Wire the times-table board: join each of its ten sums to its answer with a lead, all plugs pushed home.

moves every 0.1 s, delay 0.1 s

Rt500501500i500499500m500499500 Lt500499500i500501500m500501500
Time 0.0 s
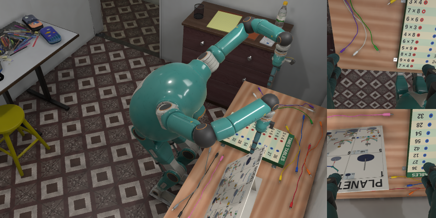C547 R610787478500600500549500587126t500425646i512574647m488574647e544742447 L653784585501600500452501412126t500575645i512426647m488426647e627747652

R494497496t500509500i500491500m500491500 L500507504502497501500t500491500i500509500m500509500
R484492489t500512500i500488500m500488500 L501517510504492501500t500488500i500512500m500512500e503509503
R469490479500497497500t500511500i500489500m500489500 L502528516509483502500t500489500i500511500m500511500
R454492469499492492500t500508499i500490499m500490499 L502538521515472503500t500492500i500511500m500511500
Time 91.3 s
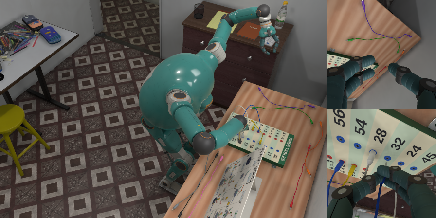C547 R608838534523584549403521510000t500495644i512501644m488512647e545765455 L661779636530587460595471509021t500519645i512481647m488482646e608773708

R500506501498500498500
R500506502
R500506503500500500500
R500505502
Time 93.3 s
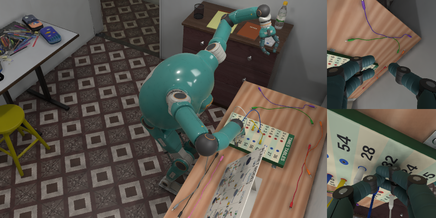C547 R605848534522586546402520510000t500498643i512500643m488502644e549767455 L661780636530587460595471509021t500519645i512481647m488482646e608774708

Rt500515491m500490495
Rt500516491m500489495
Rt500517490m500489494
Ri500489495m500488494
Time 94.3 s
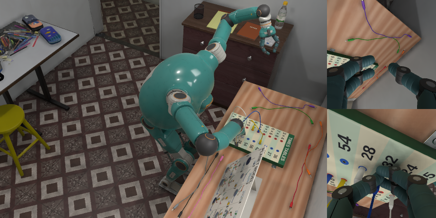C547 R605848534522586545402520509000t500495644i512500644m488504645e549767455 L661779636530587460595471509021t500519645i512481647m488482646e608774708

Rt500499499i500505502
Rt500498499i500506502m500501500
R500501500t500493501i500511503m500505501
R500500500t500487502i500518504m500510501
R500498500t500485502i500519504m500512501
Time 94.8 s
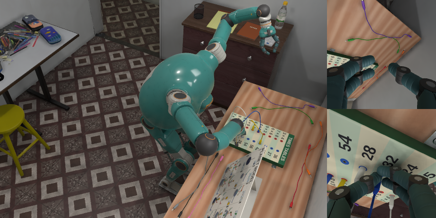C547 R606847534522586545402520509000t500490644i512502643m488508646e549767455 L661779636530587460595471509021t500519645i512481647m488482646e608774708

R499495499i500519503m500509500
R497493497t500495500i500517503
R497490495t500499500i500513502
R496488493t500501500i500503501
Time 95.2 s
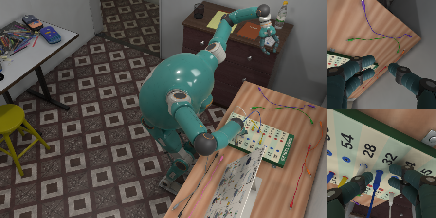C547 R605845533522586545402520510025t500478645i512522647m488518647e547766455 L661780636530587460595471509021t500519645i512481647m488482646e608774708

R496488492i500497500
R497492494i500495499
R499496496
Rt500501500i500497499
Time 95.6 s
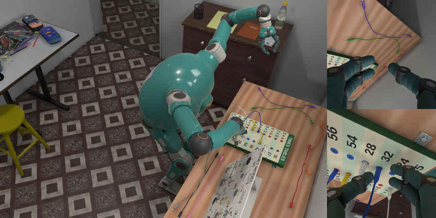C547 R603841530522586545402520509024t500479645i512521647m488519647e542764454 L661779636530587460595471509021t500519645i512481647m488482646e608774708

hold
Ri500499500
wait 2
R503503505504500498500
R507507509507500497500
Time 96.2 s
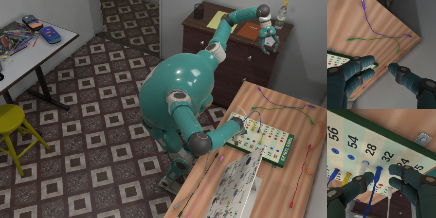C547 R604841530522586546403520510022t500480645i512519647m488519647e541764454 L661779636530587460595471509021t500519645i512481647m488482646e608774708

R509508511505500498500
R509507511
R507504508
R504502504
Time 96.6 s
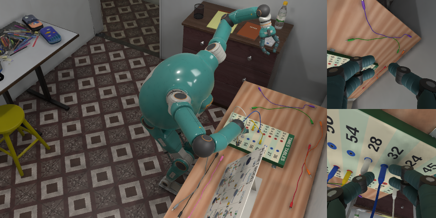C547 R607844535524583551403522511021t500482645i512519647m488519647e546768454 L661779636530587460595471509021t500519645i512481647m488482646e608774708

R502501502
Rt500496501
Rt500495502
Rt500501501i500496500m500496500
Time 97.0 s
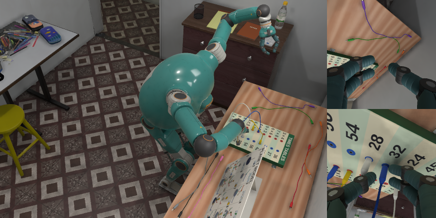C547 R608844536524582551403522511019t500483644i512519647m488519647e547768455 L661779636530587460595471509021t500519645i512481647m488482646e608773708

Rt500502501i500495500m500495500
Rt500503501i500495500m500495500
Rt500504501i500495500m500495500
Rt500504500i500495500m500495500
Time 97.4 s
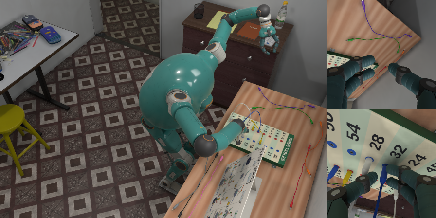C547 R608844536525582551403522511012t500486645i512515647m488515647e547768455 L661779636530587460595471509021t500519645i512481647m488482646e608774708

Rt500505500i500495500m500500499
Rt500505500i500495500m500501500
Rt500505500i500495500
Rt500501500i500495500
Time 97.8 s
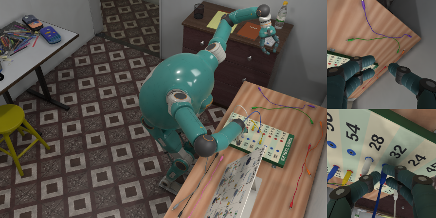C547 R608844536524582551403522511004t500491646i512509647m488514647e547768455 L661779636530587460595471509021t500519645i512481647m488482646e608774708

Rt500499500i500495500
Ri500495500
Ri500495500
Rt500506497i500497498m500495498
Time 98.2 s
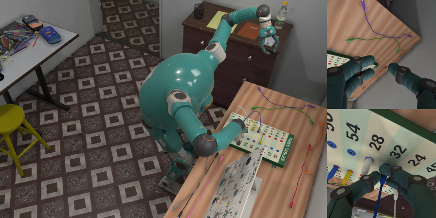C547 R608844536524582551403522511002t500491646i512504647m488515647e547768455 L661779636530587460595471509021t500519645i512481647m488482646e608774708

Rt500515493i500491495m500488495
Rt500523488i500485491m500481492
Rt500519490i500487493m500483493
Rt500518490
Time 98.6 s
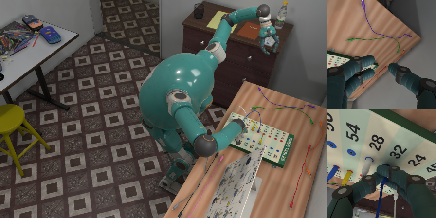C547 R608844536524582551403522511000t500495644i512500645m488513646e547768455 L661779636530587460595471509021t500519645i512481647m488482646e608774708

Ri500488493m500483493
Rt500518490
Rt500518489i500487493m500482492
Rt500519489
Rm500481492
